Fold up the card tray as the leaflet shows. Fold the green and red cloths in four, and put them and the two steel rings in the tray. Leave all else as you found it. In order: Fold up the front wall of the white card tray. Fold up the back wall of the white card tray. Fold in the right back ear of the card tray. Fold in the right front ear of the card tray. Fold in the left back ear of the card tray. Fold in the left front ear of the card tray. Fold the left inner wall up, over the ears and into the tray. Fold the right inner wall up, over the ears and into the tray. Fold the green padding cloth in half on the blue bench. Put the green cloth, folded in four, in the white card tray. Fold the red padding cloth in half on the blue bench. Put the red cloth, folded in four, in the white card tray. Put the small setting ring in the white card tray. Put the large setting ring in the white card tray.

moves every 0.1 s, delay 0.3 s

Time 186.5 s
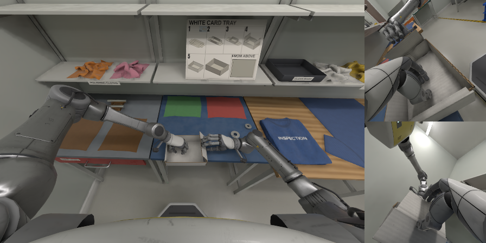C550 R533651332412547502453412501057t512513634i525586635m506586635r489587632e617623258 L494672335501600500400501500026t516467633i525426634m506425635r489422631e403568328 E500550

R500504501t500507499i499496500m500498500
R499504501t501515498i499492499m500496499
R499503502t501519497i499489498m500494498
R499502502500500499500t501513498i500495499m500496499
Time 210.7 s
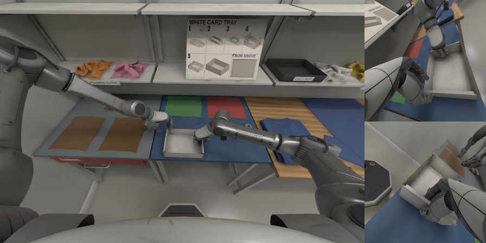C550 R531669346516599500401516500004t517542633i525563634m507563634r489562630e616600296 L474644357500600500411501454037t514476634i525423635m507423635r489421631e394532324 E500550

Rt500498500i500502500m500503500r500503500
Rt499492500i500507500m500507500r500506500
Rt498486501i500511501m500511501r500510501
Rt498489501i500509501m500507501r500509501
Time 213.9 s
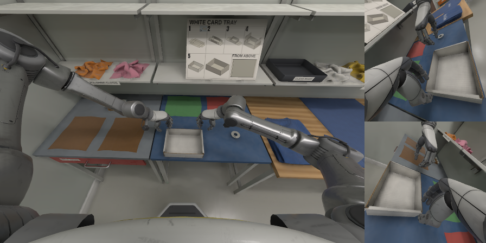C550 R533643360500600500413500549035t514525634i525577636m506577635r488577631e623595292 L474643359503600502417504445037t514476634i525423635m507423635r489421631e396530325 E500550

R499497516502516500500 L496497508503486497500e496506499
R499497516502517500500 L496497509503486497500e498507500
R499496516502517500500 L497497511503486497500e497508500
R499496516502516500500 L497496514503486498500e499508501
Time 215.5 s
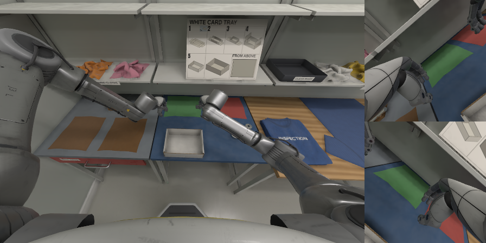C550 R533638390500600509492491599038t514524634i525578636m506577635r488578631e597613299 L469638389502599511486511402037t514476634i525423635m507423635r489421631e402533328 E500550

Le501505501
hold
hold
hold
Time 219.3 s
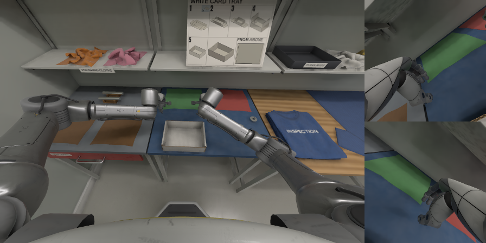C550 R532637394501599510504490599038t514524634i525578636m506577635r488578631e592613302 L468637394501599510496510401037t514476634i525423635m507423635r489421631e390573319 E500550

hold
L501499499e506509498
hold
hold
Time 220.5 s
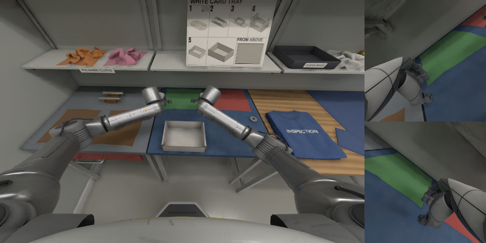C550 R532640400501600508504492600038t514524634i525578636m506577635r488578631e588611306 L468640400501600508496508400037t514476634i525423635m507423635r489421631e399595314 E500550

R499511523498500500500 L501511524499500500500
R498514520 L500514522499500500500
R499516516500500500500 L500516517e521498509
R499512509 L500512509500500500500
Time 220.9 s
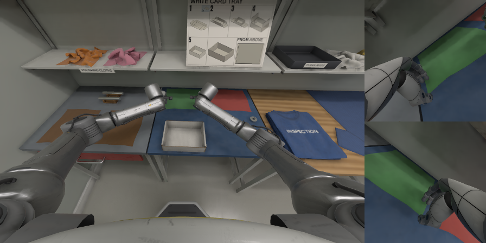C550 R531646411500600504504496600038t514524634i525578636m506577635r488578631e581607311 L469646412500600504496504400037t514476634i525423635m507423635r489421631e407593318 E500550

R500506502 L500505502
L500502498
hold
hold
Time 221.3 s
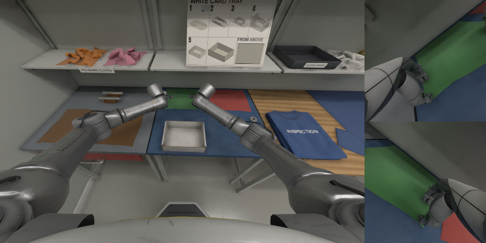C550 R531652418501600502504498600038t514524634i525578636m506577635r488578631e575605314 L469652419500600502495502400038t514477634i525423635m507423635r489421631e414592321 E500550

R500502495t500500501 L500502495
R501501490t500500501 L500502489
R501501484e510506494 L500502483
R501502479t499497501 L500502479
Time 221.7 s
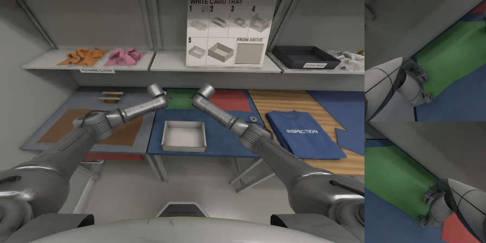C550 R531652418501600503504497600037t514524634i525578636m506577635r488578631e575605315 L469653420500600502495502400037t514476634i525423635m507423635r489421631e414593322 E500550

R502502475t499496501 L499502475t499503501
R501502473 L499502472t499504501
R502502472t499495500 L499502471t499505501
R502502472t499494500 L500502471
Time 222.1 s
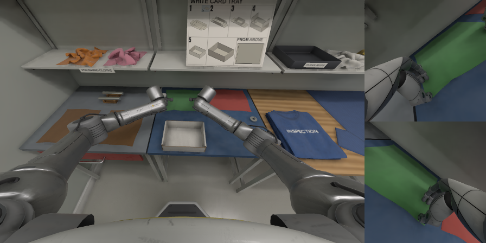C550 R531652413501600503504497600034t515527634i525578636m506577635r488578631e579608312 L469652414500600503495503400035t515473633i525423635m507423635r489421631e410595319 E500550

R502502473 L500503472t499505501e487505490
R501502475 L499503474
R501502477 L499503477
R501502480 L499503480
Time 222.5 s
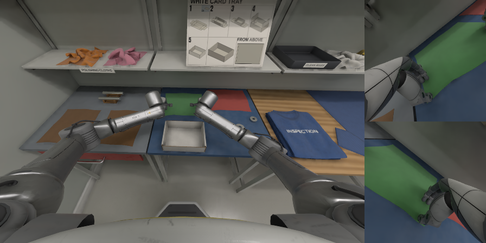C550 R532652401500600503504497600037t514524634i525578636m506577635r488578631e585613305 L468652402500600503496503400036t514475634i525423635m507423635r489421631e403598314 E500550

R501502486 L500503484t499505500
R501502491 L500503489
R501502495
hold
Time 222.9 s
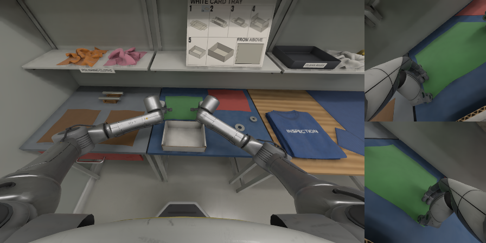C550 R532652392500600503504497600038t514523634i525578636m506577635r488578631e589617300 L468652393501600503495503400037t514475634i525423635m507423635r489421631e398600310 E500550

hold
R501497498 L499498498
R501492500e502494505 L499493500
R501487511t500500501 L500488511t500501500
R502486522t500502500 L501486523t500497500
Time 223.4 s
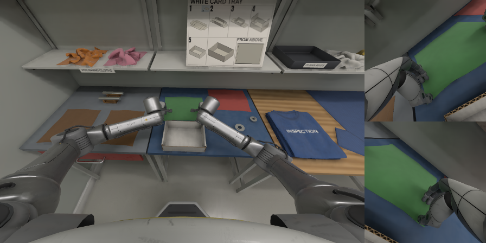C550 R532652391500600503504497600038t514523634i525578636m506577635r488578631e589617299 L468652392501600503495503400038t514477634i525423635m507423635r489421631e397600309 E500550

R502491530t501503500 L502491532
R504497533 L503496535
R505499533 L503499535t500498500e524490518
R504499529 L503499532e523490517
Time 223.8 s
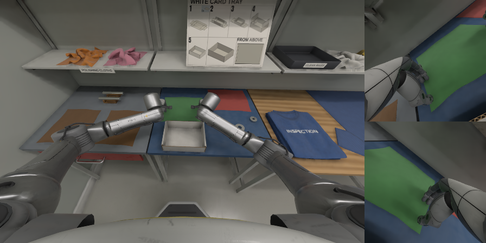C550 R532648395501600503504497600040t514522635i525578636m506577635r488578631e589614303 L468649397500600502495502400041t514479634i525423635m507423635r489421631e399598312 E500550

R502498518 L502498520
hold
hold
R500499498
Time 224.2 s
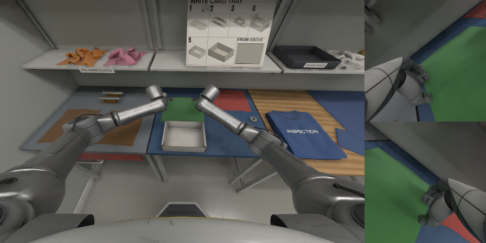C550 R534648409501600502504498600038t514524635i525578636m506577635r488578631e584608310 L470648411500600502495502400038t514476634i525423635m507423635r489421631e408593318 E500550

hold
hold
R500500499
hold
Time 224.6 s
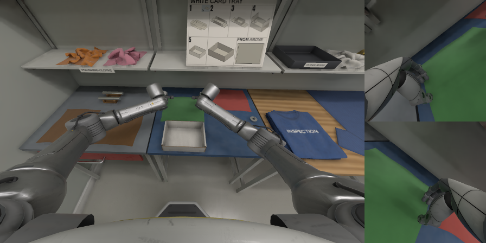C550 R534647411501600503504497600038t514524635i525578636m506577635r488578631e583607311 L470648413500600503495503400037t514476634i525423635m507423635r489421631e409593319 E500550

hold
R501505501 L502505500
R502511504 L504510502
R502511503 L504511502
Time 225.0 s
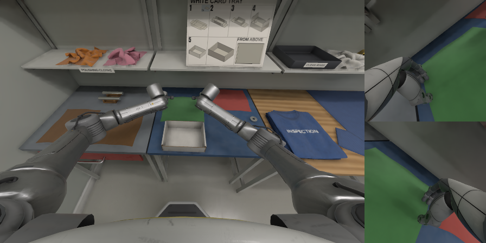C550 R534648411501600503504497600038t514524635i525578636m506577635r488578631e583607310 L470648413500600503495503400037t514476634i525423635m507423635r489421631e409593319 E500550

R500507501 L502507500
R500504499 L500504498
R500503498 L500502498
Lt500501500
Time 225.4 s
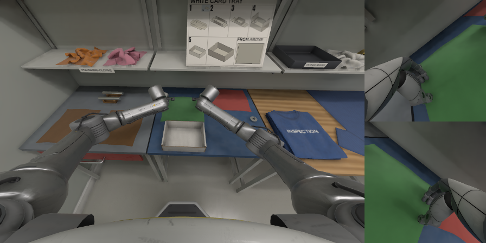C550 R535652412501600503504497600038t514524635i525578636m506577635r488578631e582608310 L471652414500600502495502400037t514476634i525423635m507423635r489421631e411594319 E500550

L500502500
Lt500502500
hold
Rt500502500i500497500m500498500r500499500 Lt500499500i500502500m500501500r500501500
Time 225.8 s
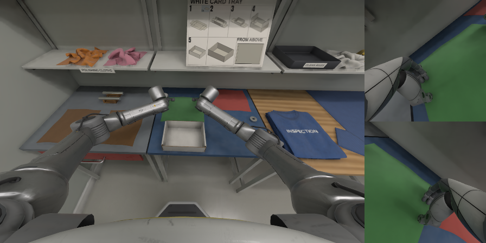C550 R535652413501600503504497600037t514524634i525578636m506577635r488578631e581608311 L471652414500600502495502400036t514475634i525423635m507423635r489421631e412595320 E500550

Rt501505500i500494500m500495500r500496500 Lt501496500i500505500m500504500r500505500
hold
Rt501505500i500494500m500495500r500496500 Li500505500m500505500r500505500
Rt501505500i500494500m500495500r500496500 Lt501496500i500505500m500505500r500505500
Rt501505500i500494500m500495500r500496500 Li500505500r500505500
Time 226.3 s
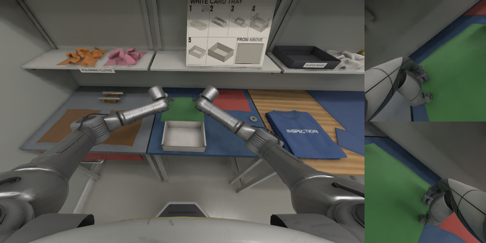C550 R535652413501600502504498600032t514526634i525574636m506574635r488576631e581608311 L471652414500600502495502400033t514475634i525426635m507425635r489424631e412595320 E500550

Rt501505500i500494500m500495500r500496500 Li500505500m500505500r500505500
Rt501505500i500494500m500495500r500496500 Lt501496500i500505500m500505500r500505500
Rt501505500i500494500m500495500r500496500 Li500505500m500505500r500505500
Rt501505500i500494500m500495500r500496500 Lt501495500i500505500m500505500r500505500
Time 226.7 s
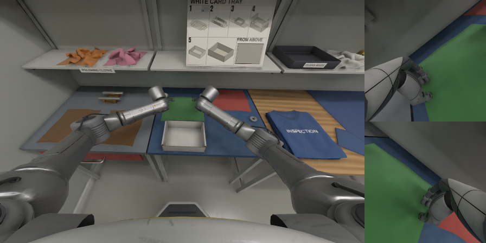C550 R535652413501600502504498600021t515530634i525567636m506568635r488571631e581608311 L471652414500600502495502400025t515472634i525432635m507430635r489430631e412595320 E500550

Rt501505500i500493500m500495500r500496500 Lt501495500i500506500m500505500r500505500
Rt501505500i500493500m500495500r500496500 Lt501495500i500506500m500505500r500505500
Rt501505500i500493499m500495500r500496500 Lt501495500i500506500m500505500r499505500
Rt501505500i500494498m500495500r500496500 Lt501495500i499507499m500505500r499505500
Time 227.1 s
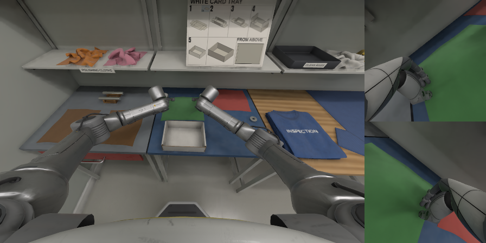C550 R535652413501600503504497600010t516535634i525560636m506562635r488566631e581608311 L471652414500600502495502400016t515469634i525437636m507436635r489436631e412595320 E500550

Rt501505500m500495500r500496500 Lt501494500i499507499m500505500r500505500
Rt501506500m500495500r500496500 Lt501494500i499506499m500505500r500505500
Rt501506500m500495500r500496500 Lt501494500i500504499m500505500r500505500
Rt501507499r500496500 Lt501493500m500505500
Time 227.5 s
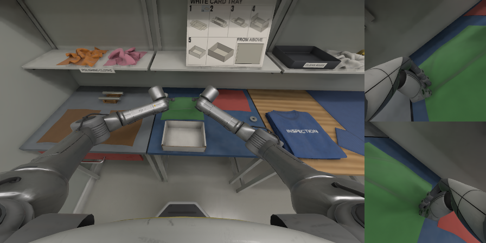C550 R535652413500600503504497600000t517540635i525552635m506556636r488561631e581608311 L471652414500600503495503400005t516465634i525444636m507443635r488443631e412595320 E500550

Rt501508499r500496500 Lt501492500
Rt502515495i498495498m500496497r500494500 Lt501489497i499505498m499503498
Rt503526489i496488495m500492495 Lt503476491i497511495m499507496
Rt505535482i494482492m499489494 Lt504465484i495517492m498511494
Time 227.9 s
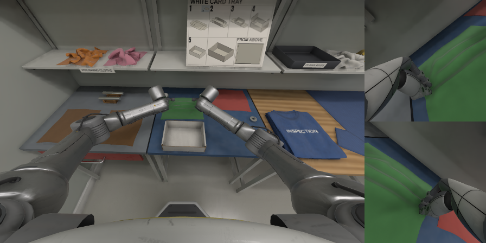C550 R535652413500600503504497600000t517543635i526553635m506552636r488557631e581608311 L471652415500600503495503400000t516462636i525448635m507447636r488448631e412595320 E500550

Rt504533483m499490495 Lt505463483i494518491m499512494
Rt504531484m498491495 Lt505464483
Rt504531484 Lt504466484m502509495
Rt504531484 Lt504467483
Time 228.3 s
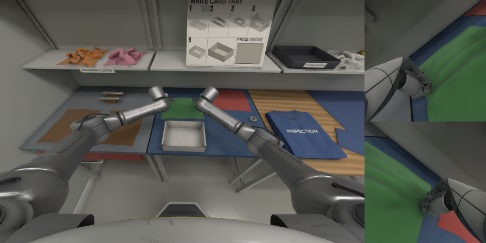C550 R535652413501600503504497600000t518548634i526554636m508550635r488551631e581608311 L471652414500600503495503400000t517459635i525448635m504448635r488448631e412595320 E500550

Rt504531484 Lt504467483
Rt504531484 Lt504467484
Rt504531484 Lt504467484
Rt504531484 Lt503473487
Rt504531484 Lt503474486
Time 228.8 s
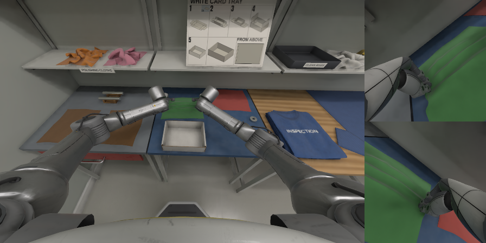C550 R535652413501600503504497600000t518548634i527553635m508550635r488551631e581608311 L471652414500600503495503400000t517457634i525446636m504450635r488449631e412595320 E500550

Rt504531484 Lt503474486i494521490
Rt504531484 Lt503474486
Rt504531484 Lt503474486
Rt504531484 Lt503474486
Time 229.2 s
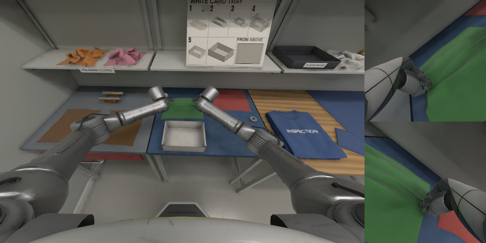C550 R535652413501600503504497600000t518548634i527553635m508550635r488551631e581608311 L471652414501600503495503400000t518451633i525445636m505456631r488449631e412595320 E500550

Rt504531484 Lt503474487
R500500499t504531484 L500499499t503474487
R500497499t504531484 L500496498t503474486
R500492498t504531484 L500492498t503475486
R500488497t504531484 L500488498t503475486
R500485497t504531484 L500485497t503475487
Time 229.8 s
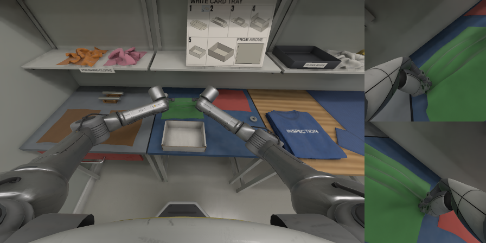C550 R535652413501600503504497600000t518548634i527553635m508550635r488551631e581608311 L471652414500600503495503400000t519450633i527445636m505456631r488449631e412595319 E500550

R500484497t504531484 L500484497t503475487
R500488498t504531484 L500488498t503475487
Rt500498500i498502500m499505500r500504500 Lt503475487
Lt503475487
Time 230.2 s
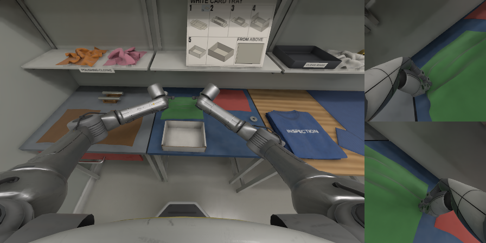C550 R535647412501600503504497600000t518548634i527553635m508550635r488551631e583607311 L471647413500600503495503400000t519450632i527445636m505457631r488449631e410594319 E500550

Rm499504501 Lt503475487
Rt503514495i497491497m499499500 Lt499499500i497504498m501490504r500496500
Rt503513495i498491496 Lt499499500
R500498499t501503499i499497499m500501501 Lt500495498i497507497m501492503
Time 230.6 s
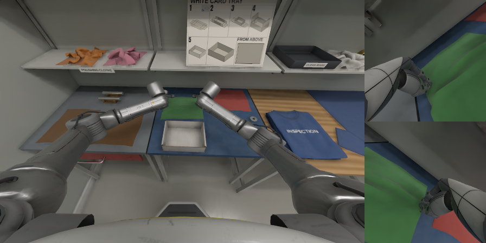C550 R535646412501600503504497600000t518546634i526556636m507553634r488555631e583607311 L471646413500600503495503400000t519450632i527445636m505457631r488449631e409592320 E500550

Rt500499500i499498499m500502501 L500498498t501488495i496512495m501498501
R500498498t500500499 Lt501493496i497510496m500497501
Lt500500499i498506498m500496502
Rt501503499i500497499m500501500 Lt499505501i500504499m500494503
